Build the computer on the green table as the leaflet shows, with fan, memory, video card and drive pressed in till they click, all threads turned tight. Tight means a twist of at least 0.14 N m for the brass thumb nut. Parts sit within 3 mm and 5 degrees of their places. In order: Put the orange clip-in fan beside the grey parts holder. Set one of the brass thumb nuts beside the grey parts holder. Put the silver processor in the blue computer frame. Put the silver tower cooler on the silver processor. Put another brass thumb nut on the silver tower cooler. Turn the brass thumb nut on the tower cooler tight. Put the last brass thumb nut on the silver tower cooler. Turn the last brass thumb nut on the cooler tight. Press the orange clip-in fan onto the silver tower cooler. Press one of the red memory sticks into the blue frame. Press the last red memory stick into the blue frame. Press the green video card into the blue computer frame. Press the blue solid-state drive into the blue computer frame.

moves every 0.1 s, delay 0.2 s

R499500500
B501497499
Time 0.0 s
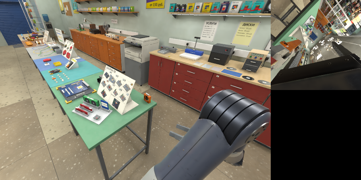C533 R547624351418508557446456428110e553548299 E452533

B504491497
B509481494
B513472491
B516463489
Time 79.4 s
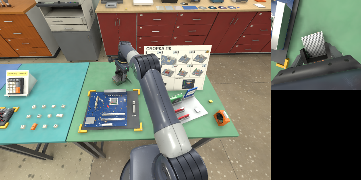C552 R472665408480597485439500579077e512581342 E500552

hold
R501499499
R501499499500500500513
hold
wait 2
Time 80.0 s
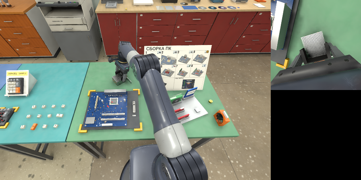C552 R472665408480597485439500579088e512581342 E500552

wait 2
R500499498502500497500
R498498497505500494500
R496498496508500490500
R497498495509500487500
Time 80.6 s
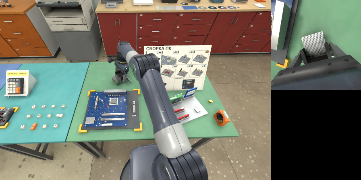C552 R472665408483598487439500579090e511580341 E500552

R496498495510500486500
R496498495511500486500
R495498495511500486500
R495498495511500486500
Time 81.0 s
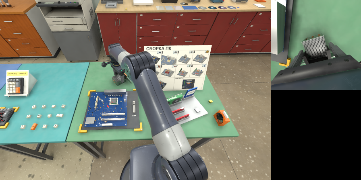C552 R470665406502600501439501579090e505575336 E500552

R495498495511500486500
R496499495511500486500
R496499495511500486500
R495499495510500486500
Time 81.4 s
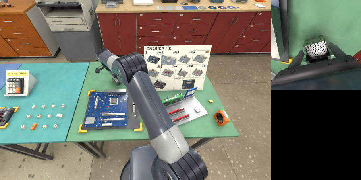C552 R468664404523596517439500579090e497572330 E500552

R495500494510500486500
R495500494511501486500
R495500494511500486500
R495499495510500487500
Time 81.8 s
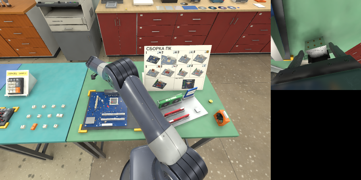C552 R465665402542585532439501579090e490574326 E500552

R496500496509500489500
R497500496507500491500
R498499497504500494500
hold
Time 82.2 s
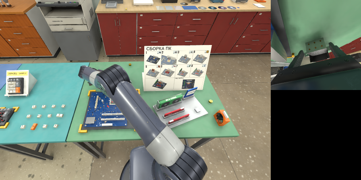C552 R463665401556571543439500579090e482580323 E500552

R501500499501500499500
hold
hold
hold
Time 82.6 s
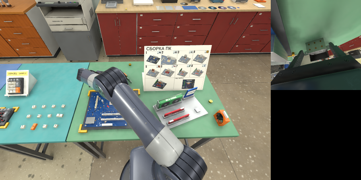C552 R462665400559567545439500579090e480582322 E500552

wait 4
R506503503
R511508507
R513511509500499500500
R512509508
R508505504
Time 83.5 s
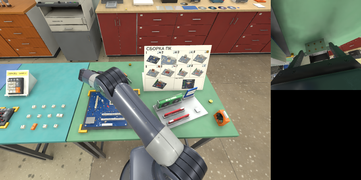C552 R464667402559567545439500579090e481583324 E500552

hold
hold
R501498499500500500460
R501498499500500500460
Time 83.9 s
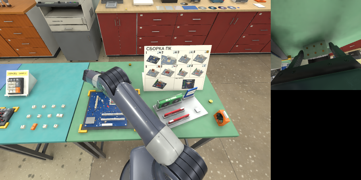C552 R467670404559567546438500579090e482584325 E500552

R501499499501500500460
R500499500501500500460
R500499499500500500460
R501499499500500500490
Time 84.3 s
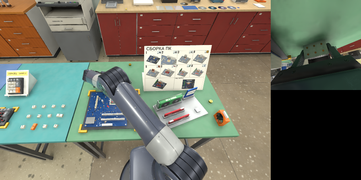C552 R468670404559567546438500579070e482584325 E500552

R501499499500500500490
R501499499500500500490
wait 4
R501490499
R501480499
R501474499
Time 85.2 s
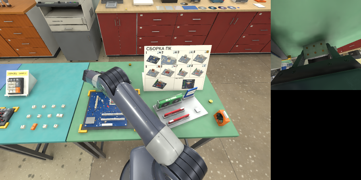C552 R467670404559567546438500579070e482584325 E500552

R501473499
R501472499501500500500
R501473498501501501500
R501474497502501502500
